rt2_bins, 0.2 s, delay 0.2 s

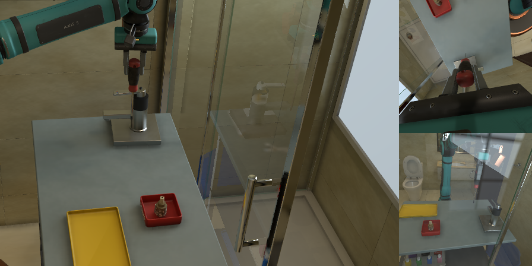R 585 274 1169, 0 0 -100, -99 -10 0, 31. Base. Camera 644 -1308 2104, 7 81 -58, 99 -2 11

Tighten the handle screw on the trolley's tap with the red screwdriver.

0 132 156 139 128 127 201 205 128 128 128
